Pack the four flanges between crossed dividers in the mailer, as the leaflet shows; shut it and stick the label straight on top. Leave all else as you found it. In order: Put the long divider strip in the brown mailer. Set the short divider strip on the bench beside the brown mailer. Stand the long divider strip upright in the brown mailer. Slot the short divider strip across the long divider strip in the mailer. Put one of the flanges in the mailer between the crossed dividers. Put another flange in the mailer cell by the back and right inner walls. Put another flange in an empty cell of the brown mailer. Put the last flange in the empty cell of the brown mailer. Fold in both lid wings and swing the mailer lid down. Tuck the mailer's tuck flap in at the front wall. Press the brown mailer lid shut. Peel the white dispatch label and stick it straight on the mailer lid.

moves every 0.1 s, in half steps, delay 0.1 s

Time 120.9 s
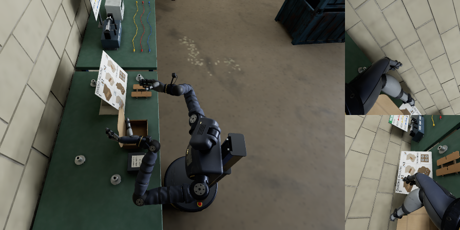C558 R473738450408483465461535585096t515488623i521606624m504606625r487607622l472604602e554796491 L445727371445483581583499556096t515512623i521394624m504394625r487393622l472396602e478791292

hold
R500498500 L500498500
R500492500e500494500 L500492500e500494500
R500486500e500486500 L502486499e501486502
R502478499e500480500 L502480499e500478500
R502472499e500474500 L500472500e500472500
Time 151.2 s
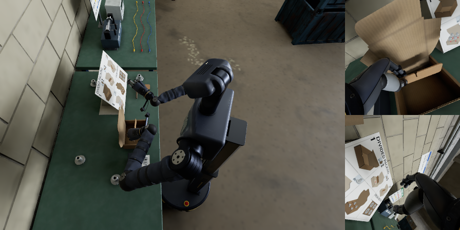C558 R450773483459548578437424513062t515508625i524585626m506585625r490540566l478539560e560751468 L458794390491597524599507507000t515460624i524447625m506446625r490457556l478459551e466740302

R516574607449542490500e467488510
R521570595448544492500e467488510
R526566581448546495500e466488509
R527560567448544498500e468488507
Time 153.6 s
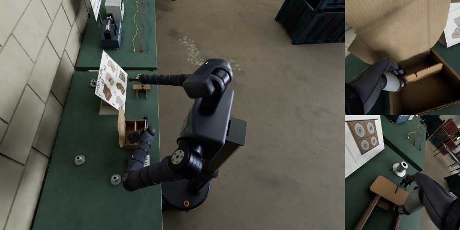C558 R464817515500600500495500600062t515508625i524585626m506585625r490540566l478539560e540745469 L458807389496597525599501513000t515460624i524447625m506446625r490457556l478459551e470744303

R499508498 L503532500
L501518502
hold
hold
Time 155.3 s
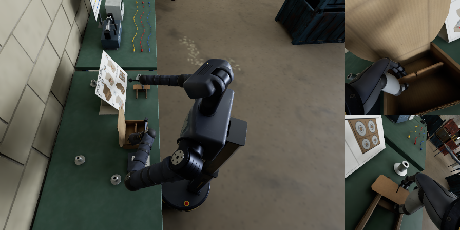C558 R463817514500600499495501600051t514511625i524577626m506577625r490540566l478539560e540745469 L458811389496597525599501513019t515470624i524436625m506436625r490459561l478460556e471746304

Lr500500502
Rt501502500i500498500 Lr500500502l500500502
Rt501506499i500496499m500497499l501500499 Lr500500502
Rt501511499i500494499m500495499r500500497l501500497 Lr500500502
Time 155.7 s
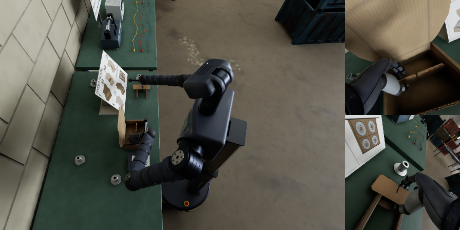C558 R463817514500600499495501600051t514511625i524576626m506577625r490540566l478539560e540745469 L458811389496597525599501513020t515470624i524436625m506436625r490459563l478460558e471746304

Rt501513499m500495499 Lr500500502l501500501
R504498502 L498492501
R504488502t501509499r500500497l501501497 L498480501
R502462506502500503500t501503500i500501500m500501500 L500456503502500499500l500501501
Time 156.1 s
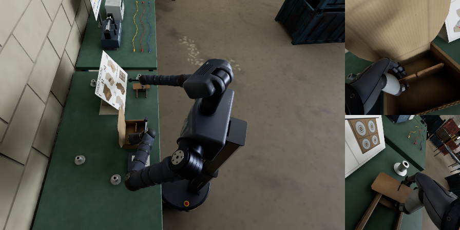C558 R464817514500600499495501600035t515522624i524571625m506572624r490540563l479539557e540745469 L458810389496597525599501513020t515471624i524436625m506436625r490459566l479460559e471746303

R506438508501500507500i500503500m500502500r500500497 L501434507504500499500e481480495
R518428519501502517500t500498501r500501498l500501499 L502422516510504500500e476476496
R527432527501504527500t499494501i500504501m500504501r500500505l500500504 L504418528517508499500e481478495
R529436528499504534500m500503501r500500505 L504420540523510497500e483480495
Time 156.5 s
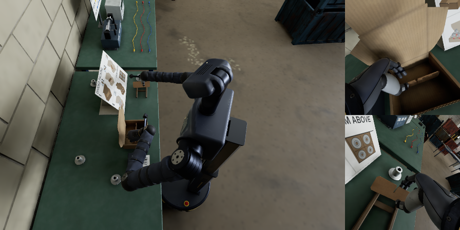C558 R466804517491600501496499600036t515522624i524574625m506574624r490540560l479540554e552742476 L458796392497595530599500511020t515471624i524436625m506436625r490459566l478461560e467741302

R523450520499504528500t500496500l500499504 L502436539523508497500
R512476509500502516500r500500502 L500468520
Rl500500501 L498494504
Rl500500501
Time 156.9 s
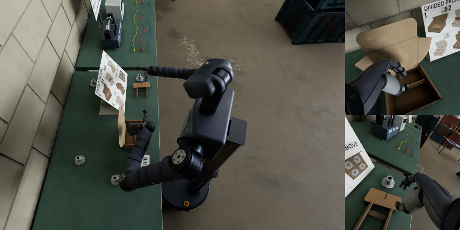C558 R469796521475597501498499600044t515518624i524576626m506576625r490540565l479539559e560740479 L459785399499591541600498507020t515471624i524436625m506436625r490459566l478461560e466740302

hold
hold
hold
hold
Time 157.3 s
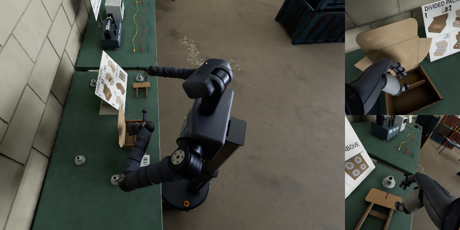C558 R469796521475597500498499600044t515518624i524576626m506576625r490540566l478539559e560740478 L458786399499591542600497507020t515471624i524436625m506436625r490459566l478461560e466740302

hold
hold
hold
hold
